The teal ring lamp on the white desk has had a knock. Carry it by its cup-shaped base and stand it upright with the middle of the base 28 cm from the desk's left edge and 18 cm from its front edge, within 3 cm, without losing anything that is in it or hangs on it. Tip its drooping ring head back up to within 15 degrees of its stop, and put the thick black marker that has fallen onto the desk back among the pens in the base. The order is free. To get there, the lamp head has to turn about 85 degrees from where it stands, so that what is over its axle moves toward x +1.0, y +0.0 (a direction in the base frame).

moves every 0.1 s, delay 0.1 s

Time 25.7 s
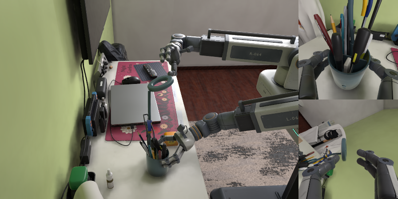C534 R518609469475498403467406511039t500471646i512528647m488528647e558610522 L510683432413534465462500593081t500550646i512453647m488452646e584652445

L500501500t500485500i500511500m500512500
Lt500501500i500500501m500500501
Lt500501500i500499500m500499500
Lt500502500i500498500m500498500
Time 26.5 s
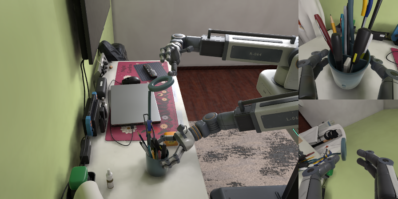C534 R518609469475498403467406511039t500471646i512528647m488528647e558610522 L510683432413534465462500593094t500557646i512446647m488445647e584653445

hold
L501500500
L501502500t500499500i500500499
L500506499
L499509499
L499510499
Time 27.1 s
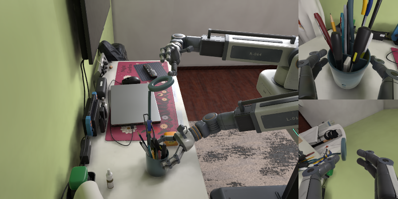C534 R518609469475498403467406511039t500471646i512528647m488528647e558610522 L510684432413534465462500593097t500558646i512443646m488443647e584653445

L500508499
L500505499
hold
hold
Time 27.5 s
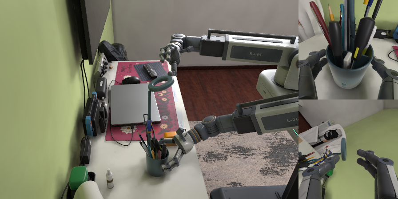C534 R518609469475498403467406511039t500471646i512528647m488528647e558610522 L509687432413534465462500593097t500558646i512443646m488443647e583656445

Lt500492500i500510501m500507500
Lt500488500i500513501m500511500
Li500513501m500511500
Lt500504500i500499500m500504500
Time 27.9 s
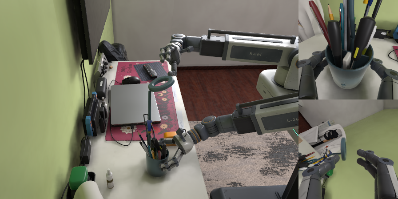C534 R518609469475498403467406511039t500471646i512528647m488528647e558610522 L509687432413534465462500593084t500551646i512451647m488450647e583656445

Lt500494500i500507500m500505500
Lt500482499i500514499m500513500
Lt500472497i500521498m500519499
Lt500474498
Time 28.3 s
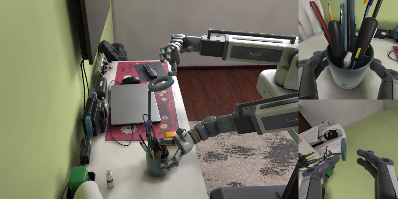C534 R518609469475498403467406511039t500471646i512528647m488528647e558610522 L509687432413534465462500593082t500551646i512453647m488452647e583656445

Lt500470496i500524497m500523497
hold
L501498500m500522498
L501495500
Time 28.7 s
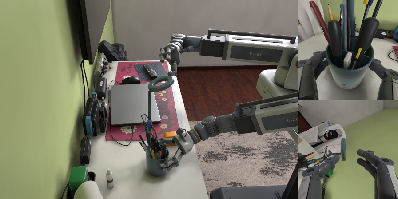C534 R518609469475498403467406511039t500471646i512528647m488528647e558610522 L509687432413534465462500593081t500551646i512453647m488453647e583656445

L501491500
L501490499
L501492499
L501495500
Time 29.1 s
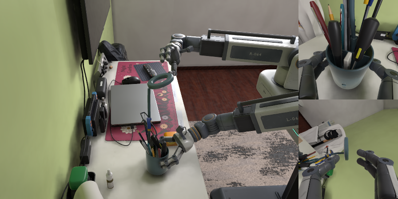C534 R518609469475498403466406511039t500471646i512528647m488528647e558610522 L509684431413534465462500593081t500551646i512453647m488453647e583653444

hold
hold
hold
R499501495t500503500i500498500m500498500
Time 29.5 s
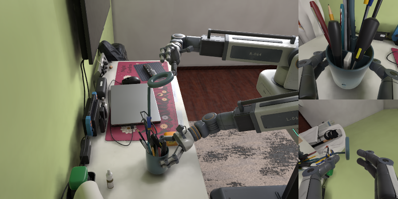C534 R518609469475498403466406511039t500471646i512528647m488528647e558610522 L509684432413534465462500593081t500551646i512453647m488453647e583653445

R497502489t500510497i500493498m500493498
R495503483t500505500i500495500m500495500
R494504480t500503500i500496500m500496500
R494503479t500504500i500497500m500497500
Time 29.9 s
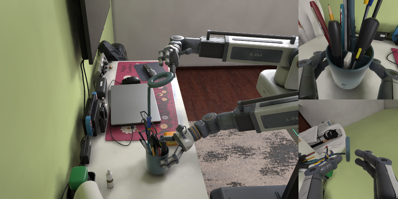C534 R516610464475498403466406510028t500478645i512523646m488523646e556611519 L509684432413534465462500593081t500551646i512453647m488453647e583653445

R495501481t500514495i500489497m500489497
R497500484t500503500i500498500m500498500
R498500487t500495502i500502501m500502501
R500500492
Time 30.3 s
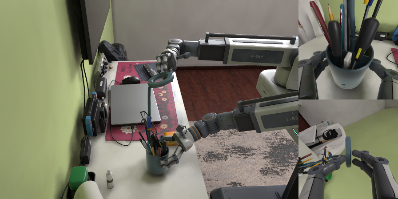C534 R513611457475498403466406510015t500485643i512517645m488517645e554611513 L509684432413534465462500593081t500551646i512453647m488453647e583653445

hold
hold
Rt500504500i500496500m500496500
Rt500505500
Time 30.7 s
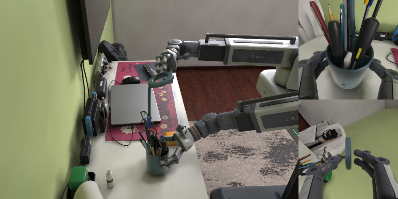C534 R513611455475498403466406510025t500478646i512521646m488521646e554611511 L509684432413534465462500593081t500551646i512453647m488453647e583653445

Rt500505500i500496500m500496500
Rt500505500i500496500m500496500
Rt500505500i500496500m500496500
Rt500505500i500496500m500496500
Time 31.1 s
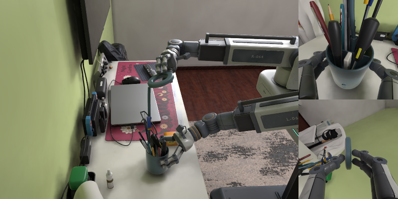C534 R513611455475498403466406510014t500484646i512516646m488516646e554611511 L509684432413534465462500593081t500551646i512453647m488453647e583653444

Rt500502499i500499500m500499500
Rt500510495i500493497m500493497
Rt500519490i500485494m500486494
Rt500525486i500480491m500481491
Rt500524487i500481492m500482492
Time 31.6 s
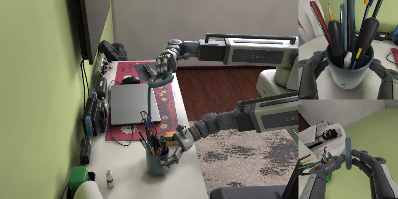C534 R513611455475498403466406510009t500487645i512514646m488513646e554611511 L509684432413534465462500593081t500551646i512453647m488453647e583653445

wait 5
R501500501
hold
hold
hold
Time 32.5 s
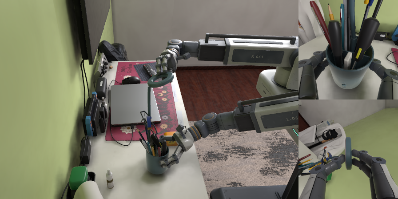C534 R513611456475498403466406511009t500487645i512514646m488513646e554611511 L509684432413534465462500593081t500551646i512453647m488453647e583653445

R501498500500500498500
R500497500500500494500
R500495500501500489500
R499493500501500485500
R498492500501500483500
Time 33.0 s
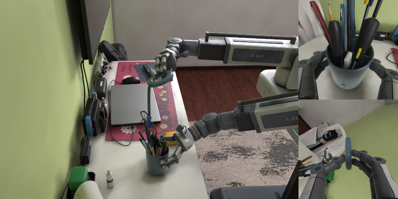C534 R512610456475500403458410510009t500487645i512514646m488513646e553609511 L509684432413534465462500593081t500551646i512453647m488453647e583653445

R497492500501500482500
R497492500501500481500
R497492500501500481500
R496493500501500481500
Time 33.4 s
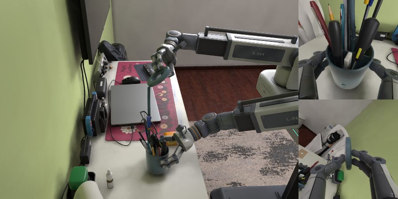C534 R511606456476508403436423509009t500487645i512514646m488513646e551603511 L509684432413534465462500593081t500551646i512453647m488453647e583653445

R495494500501500481500
R495494499501500481500
R495494499501500481500
R494495499501501481500
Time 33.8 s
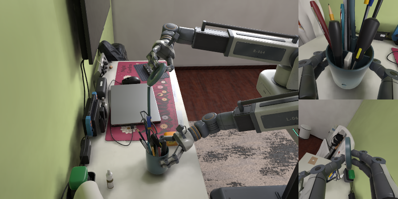C534 R509604456480515403418444508009t500487645i512514646m488514646e546597511 L509684432413534465462500593081t500551646i512453647m488453647e583653445

R493496500501501481500
R493497500501500481500
R493497499500500481500
R493497499500500481500
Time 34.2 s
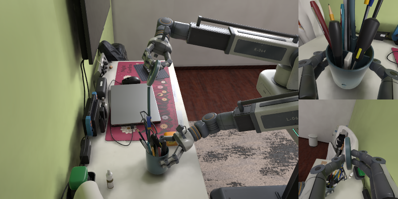C534 R505602455484522404406468508009t500487645i512514646m488514646e540592511 L509684432413534465462501593081t500551646i512453647m488453647e583653445

R493498500501500481500
R493499500501500481500
R492500499501500481500
R493500499501500481500
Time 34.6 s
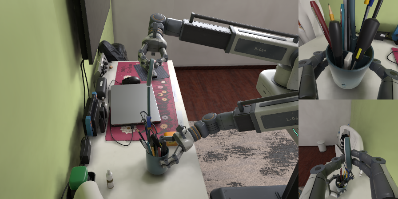C534 R502601455491525404400495508009t500487645i512514646m488514646e533589511 L509684431413534465462501593081t500551646i512453647m488453647e583653445

R493501500501500483500
R495501500501500487500
R497502500500500491500
R500502499500500495500
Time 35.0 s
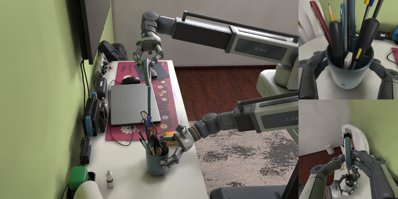C534 R499600455497528404402519508009t500487645i512514646m488514646e526587511 L509684431413534465463501593081t500551646i512453647m488453647e583653445

hold
hold
Rt500522489i500481492m500481492
Rt500517492i500486494m500486494
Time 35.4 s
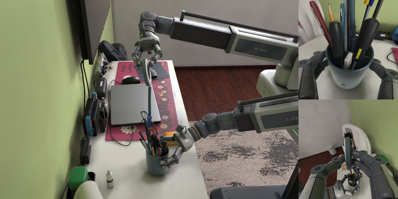C534 R498600455499528404403523508009t500487645i512514646m488514646e524587511 L509684431413534465462501593081t500551646i512453647m488452647e583653445

Rt500506497i500495498m500495498
Rt500499500i500501500m500501500
Rt500498500i500502500m500502500
Rt500497500i500503500m500503500
Rt500497500i500504500m500504500
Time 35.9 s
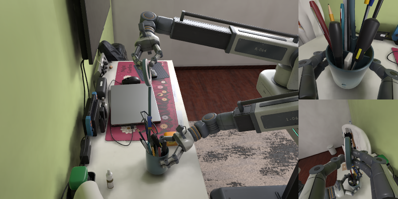C534 R498601455499528404403523508013t500485645i512515646m488516646e524587511 L509684432413534465463501593081t500551646i512453647m488453647e583653445

Rt500493500i500506500m500507500
Rm500505500
Rt500495500i500504500
hold
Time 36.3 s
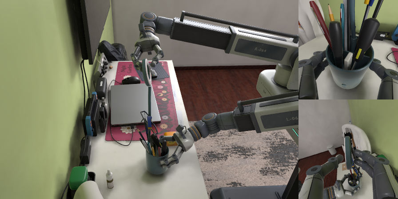C534 R498601455499528404403523508025t500479645i512521646m488521646e525587511 L509684432413534465463500593081t500551646i512453647m488453647e583653445

R501500501t500495500i500505500m500504500
R501498508t500487500i500513500m500513500
R502495517
R502491530 L501502500
